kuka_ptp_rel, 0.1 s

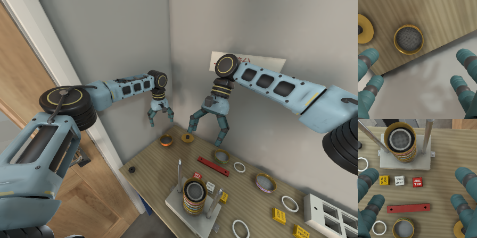R joints 108 8 -96 60 135 -103 -12, 448 10 306, -44 18 -88, 37 93 0, 86, tips 18 -51 132, 19 51 132, -19 51 131, -19 -50 131. L joints 106 30 -110 59 108 -87 -26, 600 242 206, -1 1 -100, -61 79 1, 87, tips 19 52 131, 19 -51 131, -19 -51 131, -19 51 132. Torso joints 688. Base. Camera 138 23 602, 77 20 -61, 25 -97 0

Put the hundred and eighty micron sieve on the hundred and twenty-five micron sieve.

R: PTP_REL {A1 -0.94, A2 1.20, A3 -0.92, A4 0.32, A5 -2.50, A6 1.69, A7 -0.79}
R: GRIP(86.9)
L: PTP_REL {A1 -3.02, A2 -1.88, A3 0.33, A4 -3.41, A5 -0.74, A6 1.61, A7 -1.55}
L: GRIP(86.9)
